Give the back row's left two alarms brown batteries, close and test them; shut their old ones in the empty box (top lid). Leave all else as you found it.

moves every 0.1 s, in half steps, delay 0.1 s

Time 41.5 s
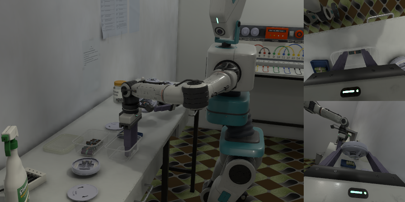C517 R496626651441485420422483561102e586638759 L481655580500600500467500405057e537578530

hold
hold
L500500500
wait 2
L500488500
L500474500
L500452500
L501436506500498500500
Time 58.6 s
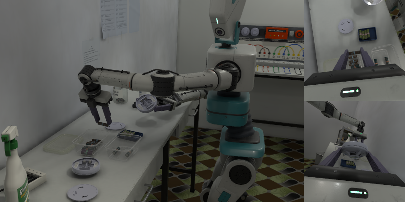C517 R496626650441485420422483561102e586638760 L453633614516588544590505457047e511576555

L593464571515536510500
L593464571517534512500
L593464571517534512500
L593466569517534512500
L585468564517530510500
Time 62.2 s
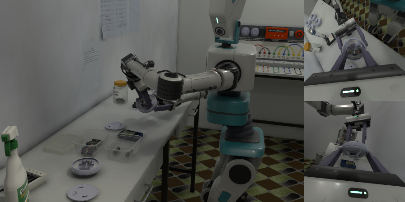C517 R495626651441485420422483561102e586637759 L496621649525580555554536423057e517576548

L496496496504498502479
L496500498506496503500
L496500500508494503500
L498502500508496503500
L502504502506498503500
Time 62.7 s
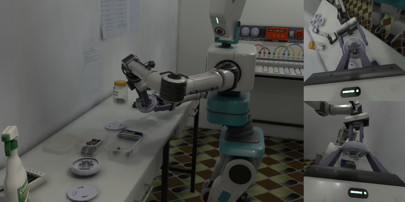C517 R496626650441485420422483561102e586637759 L495620648521577560555541427036e519576545

L503506506
L503510506
L505520511502500498500
L506528515
L508532517502500496500e493506505
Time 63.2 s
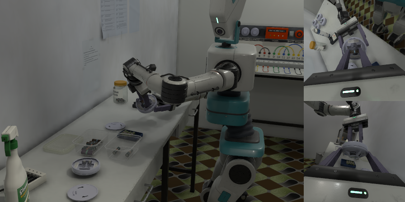C517 R495627651441486420422483561102e586637760 L495623650521576562556543429036e520578544

L508530519502502496500
L510526517494506495500
L511520513487508492500
L509516511487508492500
L507514509491506495500
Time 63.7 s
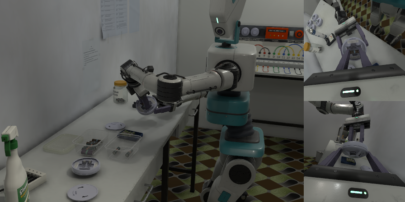C517 R496629652440489421422483561102e587636761 L496627652527578556554536424037e516578548

L509516507498502500500
L509514507506496503500
L508504501504496502500
L502490496500498504500
L499482492498500504500
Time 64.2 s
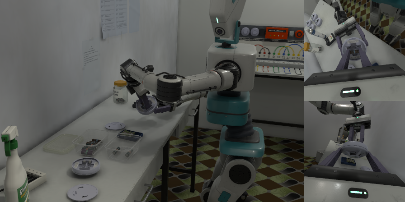C517 R496628652441488420422482560102e587636761 L496626651526578557554537424036e516578548

L497476488496500502520
L494476485
L493478487
L493482487
L495484487
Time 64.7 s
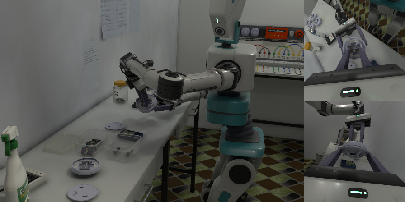C517 R496626650441485420422483561102e586637759 L495620648525580555554536424047e517575548

L497490492
L498496498
hold
hold
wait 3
L486496484499512510500
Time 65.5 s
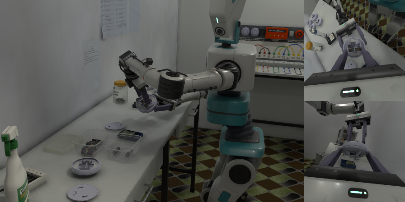C517 R496626650441485420422483561102e586637759 L494618647525580555554536424056e517575547

L469494468500528522500
L454508459500548534500e493494509
L443524453499564544500e488496515
L437530451497572548500
L437532451497574548500
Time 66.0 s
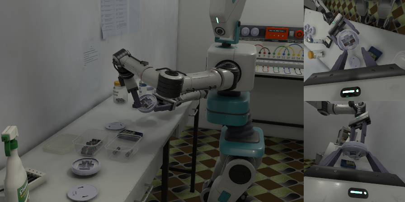C517 R496626651441485420422483561102e586637759 L485620638522586547516544412056e516574549

L437532453495576544500
L437532453493578542500
L437530451492580537500e488498519
L437530451490582535500e485496523
L437530451488582533500e485500523
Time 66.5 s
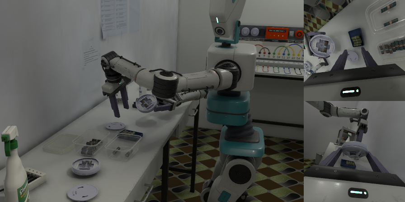C517 R496626651441485420422483561102e586637759 L468628625514595529439531427056e512575554

L437530453487582529500e485504524
L437528451485584524500e487500525
L439530451483584522500e485500526
L441526455484578518500e489500523
L448522462487568513500
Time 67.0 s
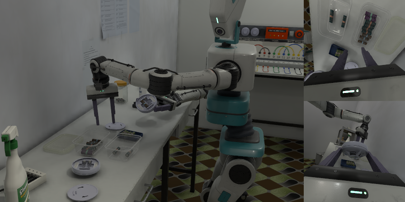C517 R496626650441485420422483561102e586638759 L451636611505599510401506492056e508576561

L463516472489550509500
L480510484493530505500
L491502493496514504500
hold
L500500502
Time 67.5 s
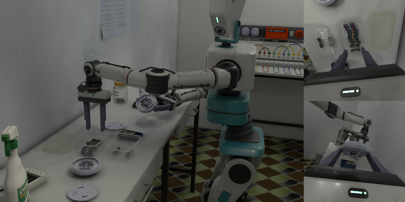C517 R496626650441485420422483561102e587637759 L442640604500600500405500531056e506576565

hold
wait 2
L498500500
hold
L500500500
hold
